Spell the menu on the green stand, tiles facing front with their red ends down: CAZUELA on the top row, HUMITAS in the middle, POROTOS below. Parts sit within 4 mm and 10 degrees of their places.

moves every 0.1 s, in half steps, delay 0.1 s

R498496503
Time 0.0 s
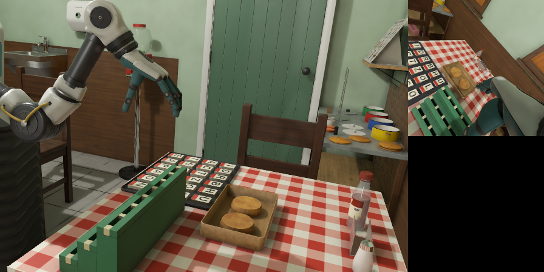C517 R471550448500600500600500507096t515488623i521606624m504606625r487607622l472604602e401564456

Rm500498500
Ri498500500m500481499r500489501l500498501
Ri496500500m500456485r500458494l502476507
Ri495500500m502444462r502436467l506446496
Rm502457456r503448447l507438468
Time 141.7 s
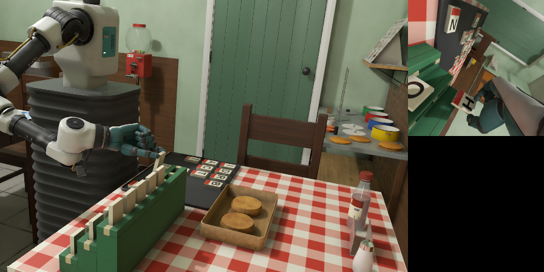C517 R473587470595514471528506596019t514523624i515568625m506545563r490543556l478542551e351559488

R504518501
hold
hold
R502496501
hold
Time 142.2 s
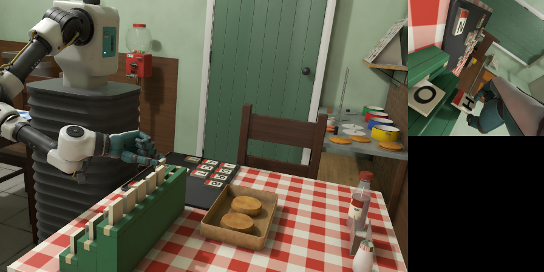C517 R474589469595514471528506596019t514523624i515568625m506545563r490543556l478542551e353562490

R502498501
R503506502
R506514502502502501500
R512516504t502517496
R516512505
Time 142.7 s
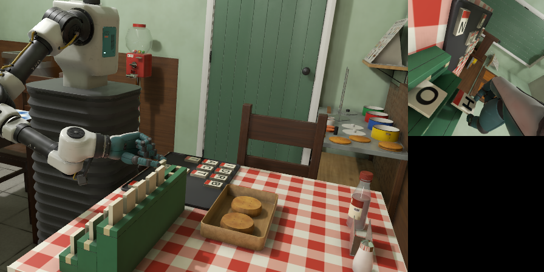C517 R475591469594515471529505596019t514523624i515568625m506545563r490543556l478542551e354565492

R509508505502500491500
R496508502503502482500
R483514502505502484500
R479518504
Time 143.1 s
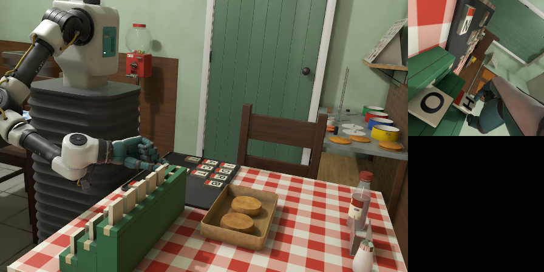C517 R475593470595509470530501595019t514523624i515568625m506545563r490543556l478542551e356569496

R485516503
R493506502
hold
R502498501500500500500
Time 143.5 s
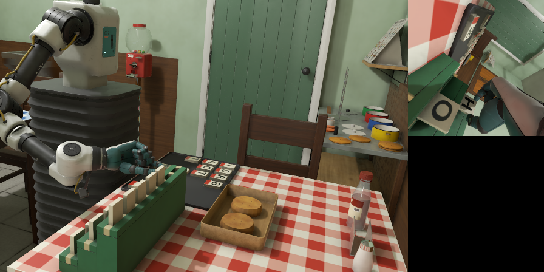C517 R473596470595507470530500595019t515523624i515568625m506545563r490543556l478542551e355569497

R502498501
hold
Rt501510498i501491498
R499496502t500501500i500499500
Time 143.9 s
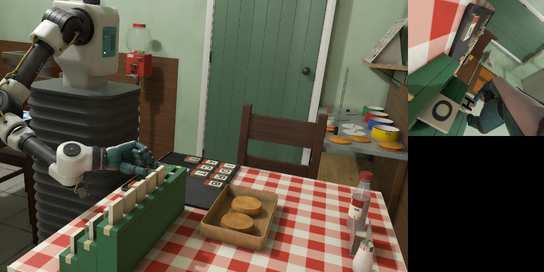C517 R473596470595507470530500595019t515523624i515568625m506545563r490543556l478542551e355570498

R496494502t500498500i500502500
R491488505t500496500i500504500
R484482508t500492500i500509500m500499502r500499502l500499501
R474476510i500509500m500498506r500498504l500499503
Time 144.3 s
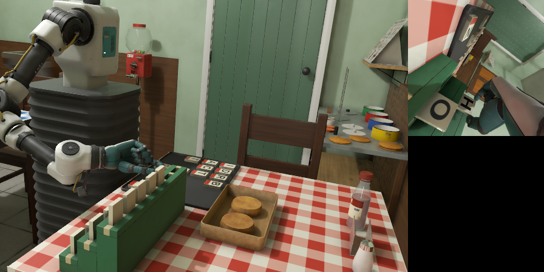C517 R471595470595507470530500595026t514519624i514573625m506545563r490543556l478541551e352567496

R472474516502500501500t500496500i500505500m500498507r500499503l501498506
R479480527504498505500m500499507r500499506
R490492535505496509500t501501500m500500506r500499505l500499502
R503502545508494516500r500500504l500500502
